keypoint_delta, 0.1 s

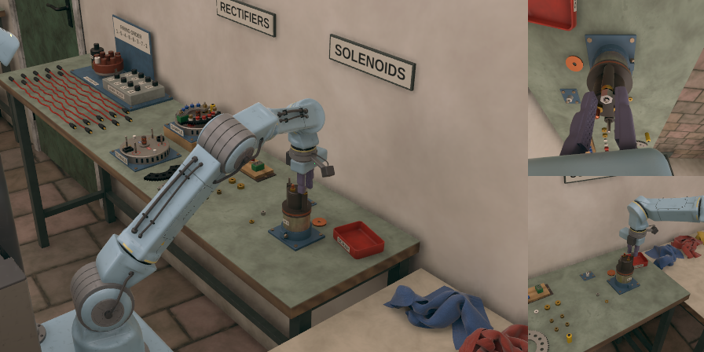R 88 915 1603, 0 100 -1, -64 0 -77, 22. Camera 1080, 0 48 88, 100 1 0

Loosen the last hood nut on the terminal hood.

R497500504511500484488500514
